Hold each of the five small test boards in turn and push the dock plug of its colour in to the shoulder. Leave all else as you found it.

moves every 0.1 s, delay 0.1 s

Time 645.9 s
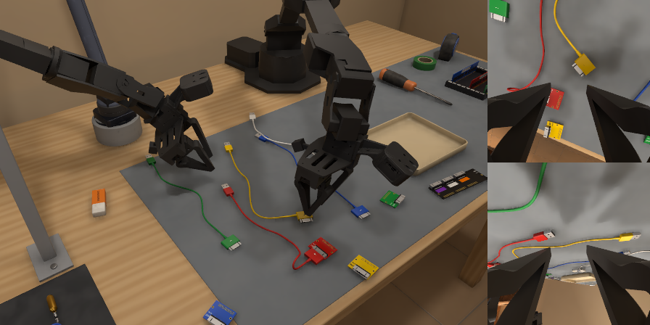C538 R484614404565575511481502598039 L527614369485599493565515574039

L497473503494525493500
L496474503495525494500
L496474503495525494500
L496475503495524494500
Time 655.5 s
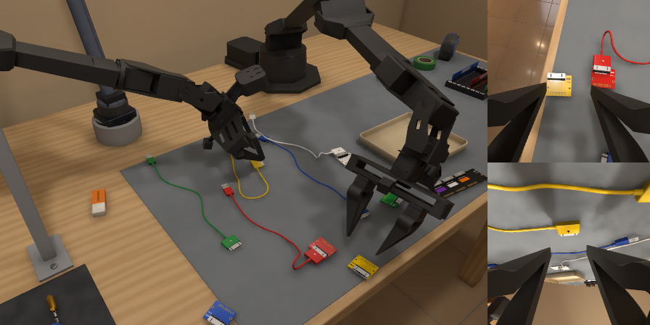C538 R507617415564574520469502595039 L544616352456581462435501576048

hold
R504491500
hold
hold
R503494502500500499500 L503492496
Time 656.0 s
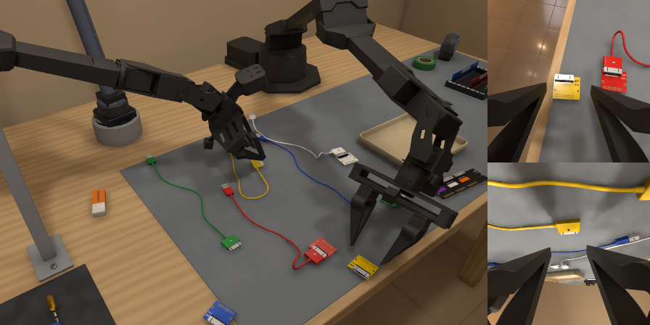C538 R507617415565573520468502595039 L544618350456580460434501575048

R501498503 L503496495
R499505503499500500500 L502502496
R498510504 L501508497499499501500
R498512504499499500500 L501509497
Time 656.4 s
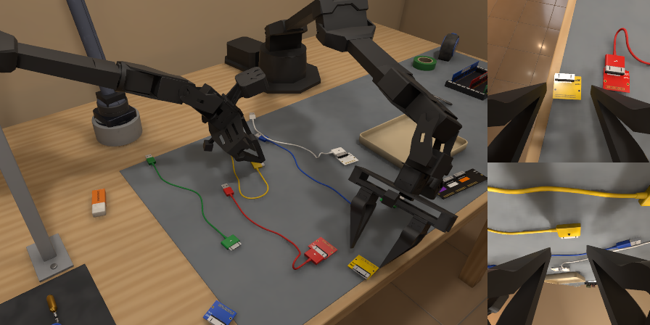C538 R507618415564574519469503595039 L544619350456580460434501575048

R499511503 L500510498
R500507502 L501506498
R501503502 L501502498
R501500502501500499500 L501499498
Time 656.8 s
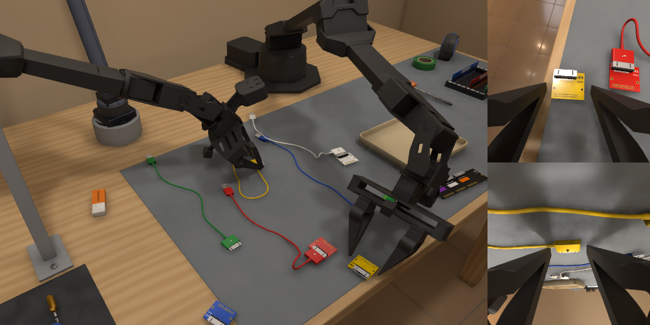C538 R506623415564575518468504595039 L544624350456580460434500575048

hold
hold
R501499502501500499461 L501498499499500500460
L501498499499500500460
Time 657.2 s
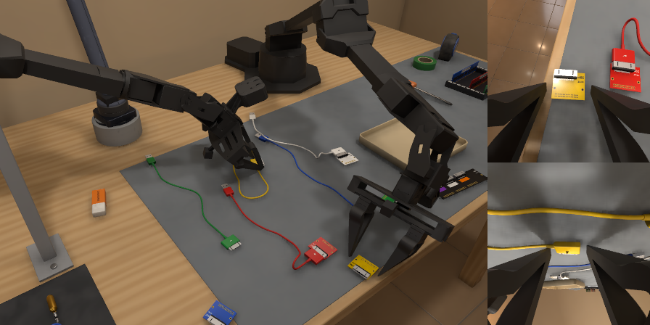C538 R507623415564575519468504595039 L544624350455580460434500575048

L501499499499500500460
L501499498499499499465
hold
hold
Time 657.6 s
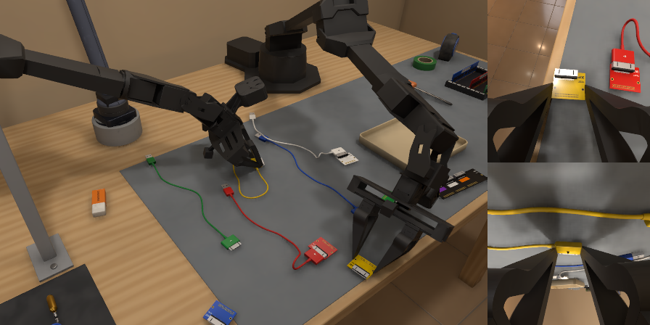C538 R507623416564574519468503595025 L544624350455580460434500575034

L501498499499500499500
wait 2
R500482502501500497500 L500475499497500499500
R500467502502500495500 L499451500495501499500
R495462501502501495500 L495432509494503498500
R491460500 L489416520494506498500
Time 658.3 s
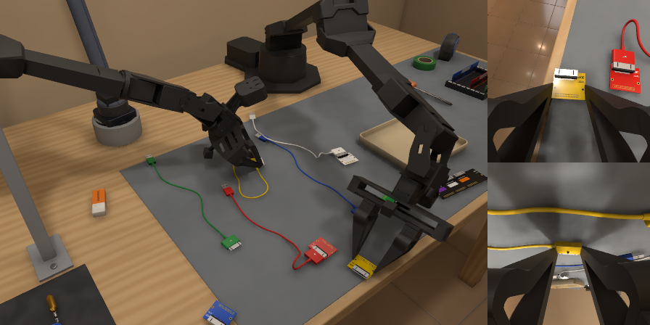C538 R507623416564574519468504595025 L544623350455580460433500574034

R489460501502502495500 L484413530493509498500
R489462501 L478423539493511498500
R492469501501502495500 L474439546494513499500
R496476501500502496500 L471451551494513499500
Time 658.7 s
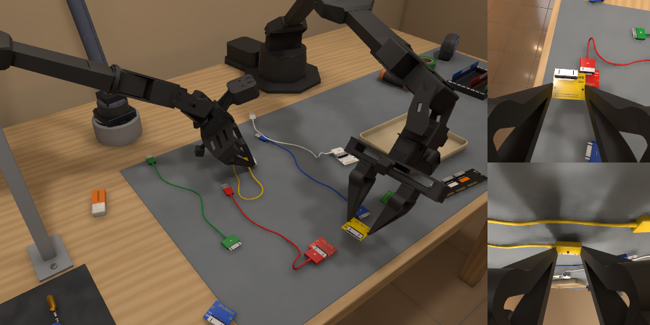C538 R502621414564575517470504595025 L541609358453580463439501579034

R504484501500502497500 L470460554494513499500
R511490502500502497500 L470466556494513499500
R515491503 L470473558495513499500
R515494503500501498500 L470480559495513499500
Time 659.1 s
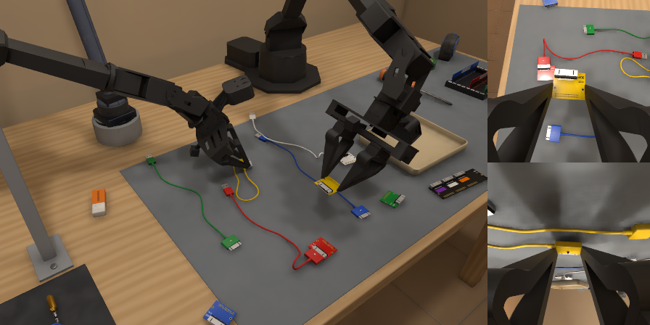C538 R501622414564575514472505596025 L533604373448580469450501587034

R512495502 L470488559495512499500
R510492502 L471494558495512499500
L472503556495512500500
L473511553495511500500
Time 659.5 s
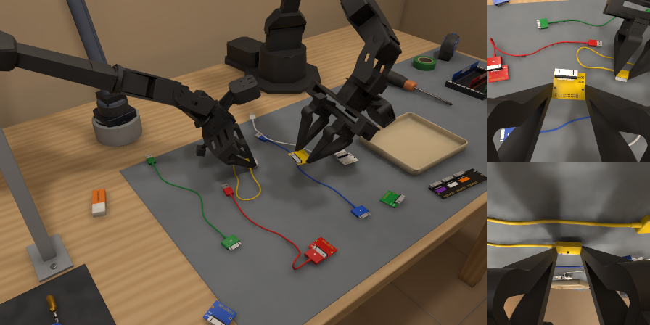C538 R504622415565575513473506596025 L524605394444580478464501593034

L476524547497509500500
L480533539499507501500
L486533528500505500500
L491528518
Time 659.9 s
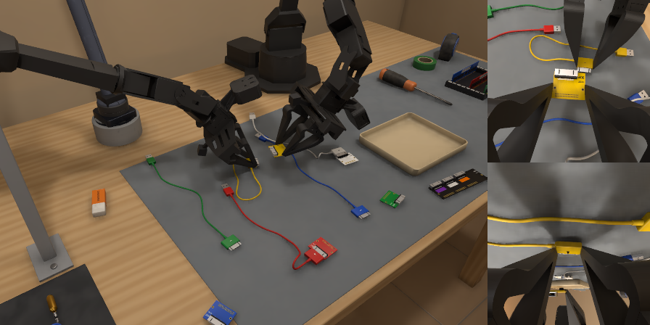C538 R504622415565575513473506596025 L516614410441579484476501597034

L495524510
L497518505
L498511501
L498505500
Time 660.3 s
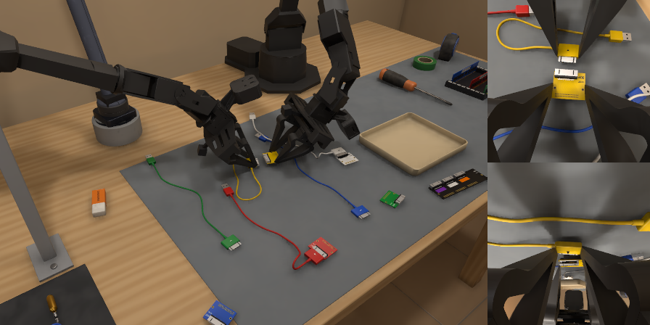C538 R504622415565575513473506596025 L514622415441579486478501598034

hold
hold
R507491503497498497500 L499498498499500500500
R509490505494496496500 L500494497498500500500
R510490506494496495500 L500493496
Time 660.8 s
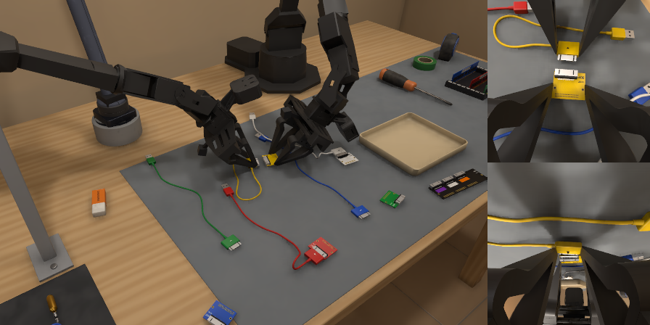C538 R504622415565575513473506596025 L514623415441579485478502598034

R510490507496497496500
R510490504 L499493496
R509490501500500497500
R508490500
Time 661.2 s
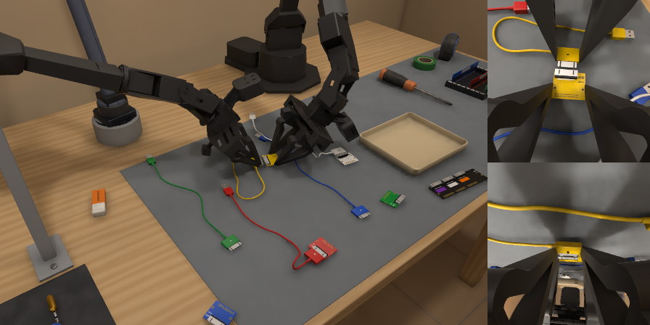C538 R506622415566574511470512595025 L514623415441579485478502598034

hold
hold
R508489499502501497500 L494493497498502500500
R511488498 L489492498498503501500
R512487497502501496500 L485492499498504501500
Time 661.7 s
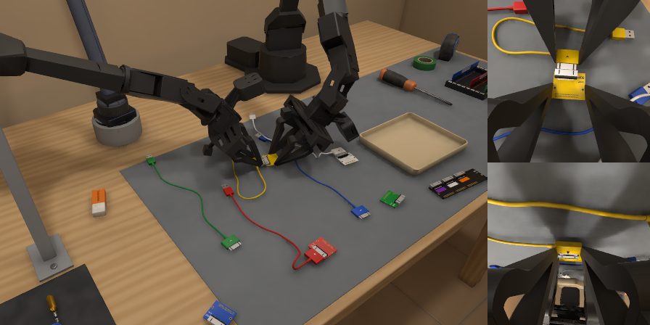C538 R507622415566574511470513595025 L514623415441579485478502598034

R514486496 L481491499498505502500
R515484495502501495500 L477491500498506502500
R516483494503501495500 L475491500498507502500
R517482494 L473490501
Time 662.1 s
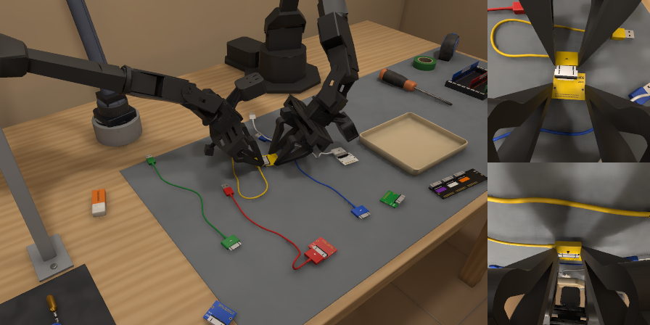C538 R508622416566574511470513595025 L514623415441579485478502598034

R518482493 L472490501
R518482493 L472490501498507503500
hold
R517482492
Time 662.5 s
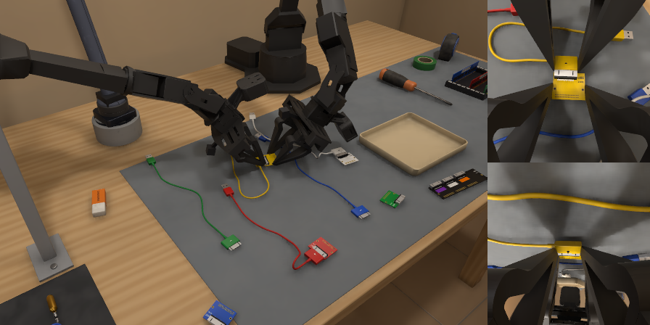C538 R508622416566574512470512595025 L513623415441579486479502598034

R516482492 L476490500
R512485495500501495500 L486492498498503502500
R508488498500500497500 L497493497498500501500
R506489500499500497500 L502493496498498501500
R505490500 L506493496498497500500
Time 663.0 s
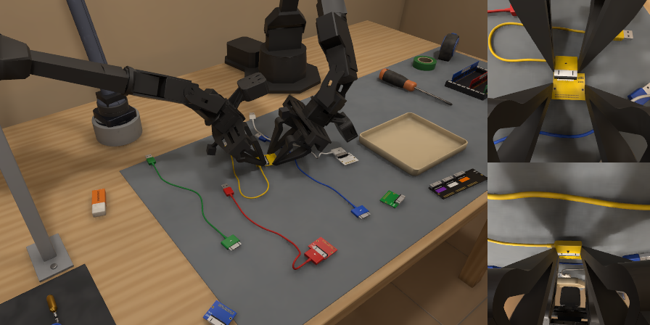C538 R508622416566574511471512595025 L513623415441579486480502598034

R504491501 L506494496
R504491501500500498500
hold
L505494497
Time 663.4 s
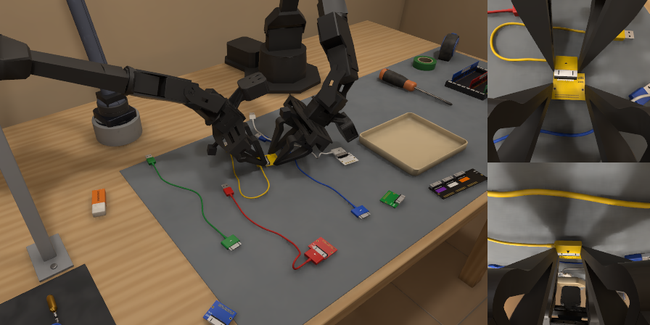C538 R509622416567574511471513595025 L514623414441579485479503598034

R503491502500499499518
R504491501501500498500
R505490500
hold
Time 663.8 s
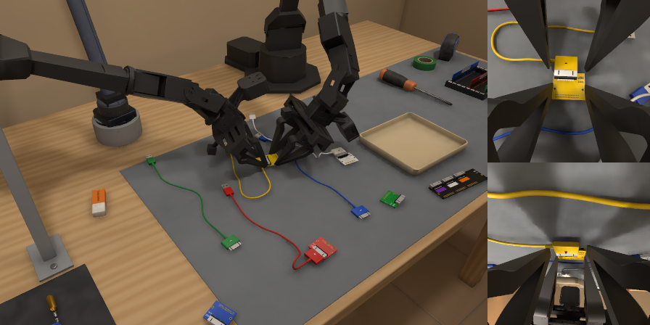C538 R509622416567574511471513595043 L514623414441579485478502597034

R505488499
R502475500502501496500
R498461501503500494500
R492453501
R487447500
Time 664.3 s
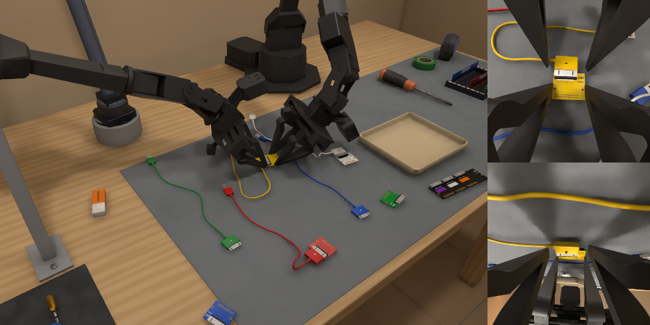C538 R508622416567574511471513595043 L514623414441579485478502598034

R488448501
R490451502503500495500
R495458502
hold
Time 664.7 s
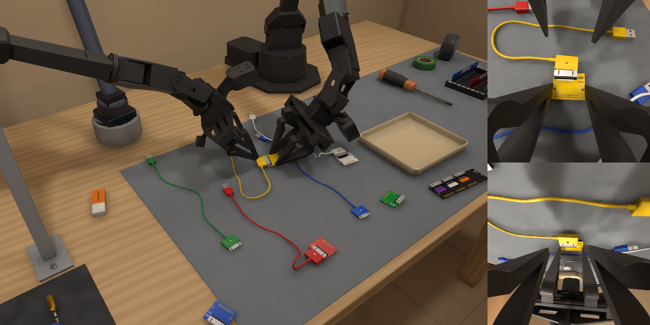C538 R504616415567573511471513595043 L514623414441579485478502597034

hold
hold
R499465501501498495500 L501481495497500499500
R497463499498495494500 L502466492496500499500
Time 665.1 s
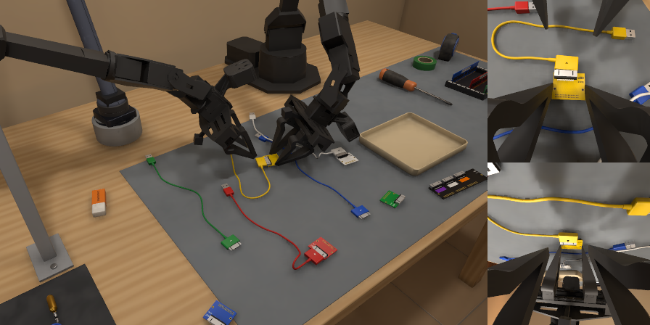C538 R503615415567573511471513595043 L514623414441579485478502597034

R494460496494491494500 L504448487495499499500
R492459494490487493500 L508432481
R491458492488485493500 L513430474494497500500
R491459489487484493500 L519434468495496500500
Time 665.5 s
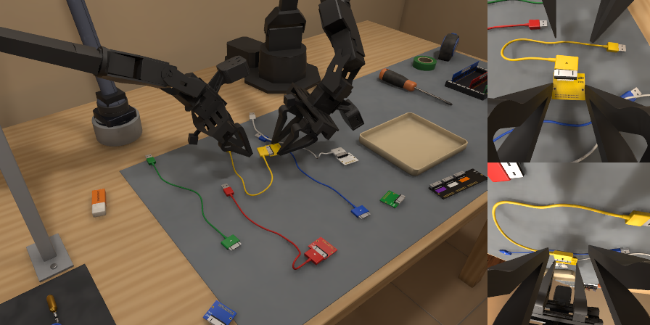C538 R500613413566574510462522590043 L515613412441579485477501597034

R492460488487483493500 L524445461497494501500
R493462488487483493500 L528455455498494501500
R493463489488484493500 L530467451499493501500
R493464490488484493500 L531478448500492501500
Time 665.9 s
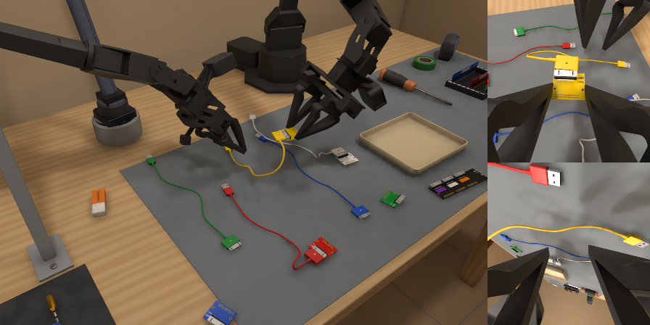C538 R497610410566575510447537576043 L522599401441578480471502596034

R492465489487484493500 L531484446499492501500
R491465489487483493500 L531490444499492500500
R491466488487483493500 L531497444499492500500
R491466489487483493500 L531504446499491500500
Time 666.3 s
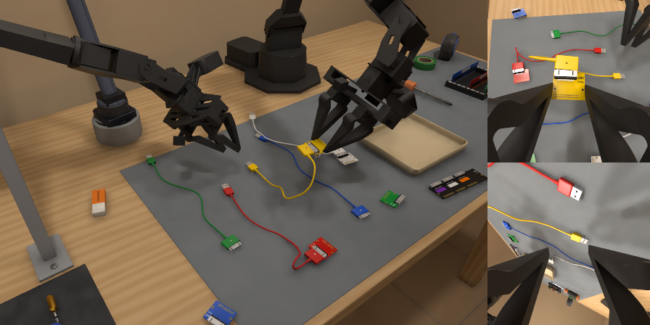C538 R493608406565575510435550557043 L531595385442578476462501593034

R491467489487484493500 L530512448499492500500
R491467489486484493500 L529519451499492500500
R491468488486484493500 L527526454499492500500
R492468488486483493500 L524532458499493499500
